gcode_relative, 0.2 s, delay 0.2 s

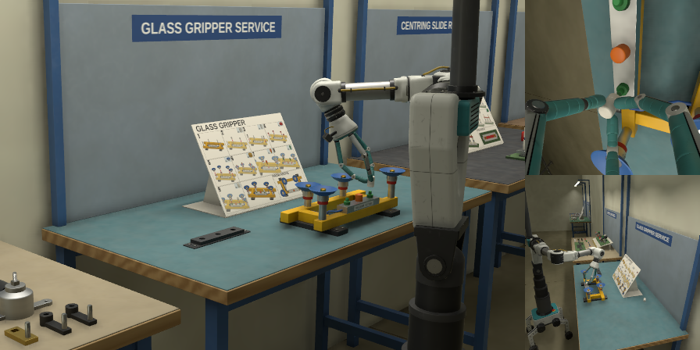R 335 -606 124, -48 -11 -87, 61 -75 -24, 16, tips 0 -17 199, 8 4 199, -15 9 199. Base. Camera -273 1604 618, 39 -90 -21, -92 -40 2

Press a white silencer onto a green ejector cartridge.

G91 G1 X0.8 Y0.6 Z-6.0 A0.0 B0.0 C0.0 S0.4
